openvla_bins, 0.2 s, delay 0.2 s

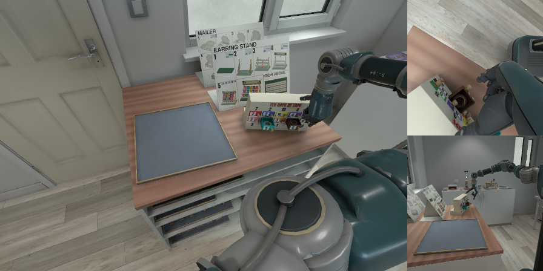R 393 -91 681, -8 7 99, 27 96 -4, 63, tips 15 -6 125, 15 100 126, 6 43 74, -10 40 65, -21 39 59. Base. Head -50 48. Camera 1421, 0 -67 -74

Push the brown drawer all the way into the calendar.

125 127 136 138 137 150 166 128 128 128 128 128 128 128 128 128 128 128 128 128 128 128 128 128 128 128 128
